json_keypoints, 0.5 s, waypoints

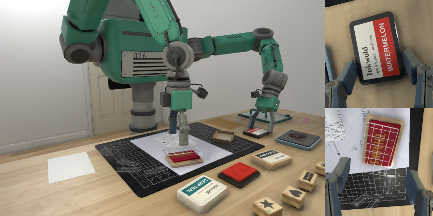R 441 -131 829, 1 0 -100, 95 -31 1, 77. L 436 293 767, 10 -48 -87, -100 -5 -8, 66. Base. Camera 869 -476 1042, -80 55 -23, 56 83 0
{"right": {"points": [440.1, -131.1, 948.8, 394.7, -115.7, 828.5, 487.2, -146.2, 829.1]}, "left": {"points": [424.0, 350.4, 872.3, 393.1, 291.1, 763.8, 478.6, 295.5, 771.0]}, "base": [0.0, 0.0, 0.000]}

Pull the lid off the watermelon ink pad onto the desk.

{"right": {"points": [439.2, -122.1, 930.6, 393.2, -107.0, 810.6, 485.4, -136.8, 810.5]}, "left": {"points": [424.9, 350.1, 872.5, 383.2, 290.2, 763.2, 489.9, 295.9, 771.9]}, "base": [0.0, 0.1, 0.000]}
